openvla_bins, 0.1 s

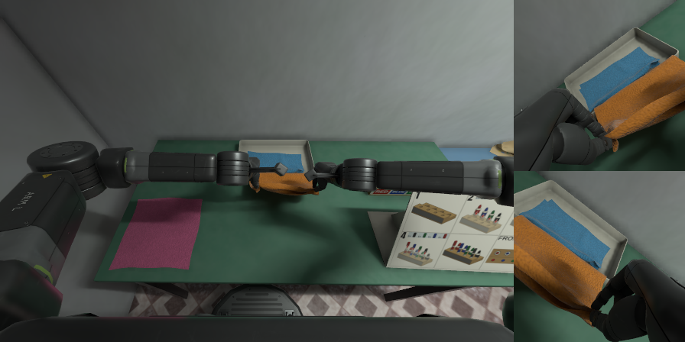R 195 54 658, -7 64 76, -5 -77 64, 0, tips 13 40 123, 16 53 124, 7 45 63, -10 43 56, -22 42 51. L -4 41 636, 12 64 76, -8 76 -64, 0, tips 18 -42 125, 16 -52 126, 6 -45 63, -10 -43 56, -22 -42 51. Base. Head 0 52. Camera 677, 0 -62 -79

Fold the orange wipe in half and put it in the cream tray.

128 136 130 126 128 128 0 128 128 128 128 128 128 128 128 128 128 128 128 128 128 128 128 137 129 127 128 128 0 128 128 128 128 128 128 128 128 128 128 128 128 128 128 128 128 128 128 128 128
